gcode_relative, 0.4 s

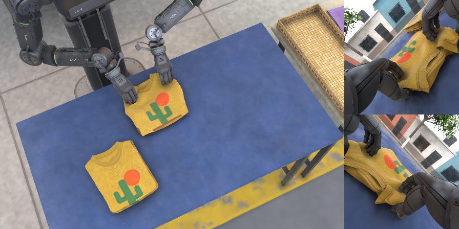R 357 -15 807, 20 4 -98, 96 21 20, 39, tips 12 14 104, 17 65 105, 3 65 105, -10 64 102, -24 64 92. L 356 139 806, 20 -5 -98, -96 20 -21, 37, tips 12 -14 104, 18 -65 105, 3 -63 105, -11 -64 102, -23 -64 92. Base. Camera 1172 -218 2268, -40 19 -90, 50 87 -4

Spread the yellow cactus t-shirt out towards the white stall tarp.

T1 G91 G1 X-4.0 Y-0.3 Z-0.6 A-0.1 B0.2 C0.0 S37.5
T1 M100 (thumb) 0.1 1.5 0.4
T1 M100 (index) 0.2 -1.0 0.6
T1 M100 (middle) 1.0 -1.0 0.1
T2 G91 G1 X-3.3 Y-0.1 Z-0.3 A0.3 B0.6 C0.0 S36.9
T2 M100 (thumb) 0.3 -1.3 -0.2
T2 M100 (index) -0.3 0.9 0.4
